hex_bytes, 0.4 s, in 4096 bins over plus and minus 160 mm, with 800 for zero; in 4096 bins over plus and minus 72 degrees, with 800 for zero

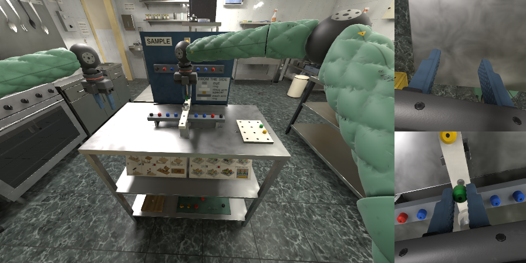R -57 285 692, 0 100 0, 100 0 -4, 17. L -432 288 577, 0 100 0, 99 0 -15, 50. Camera 430, 0 61 80, 100 0 0

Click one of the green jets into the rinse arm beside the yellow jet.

7F481388E800800801FF48048068008008008018B6
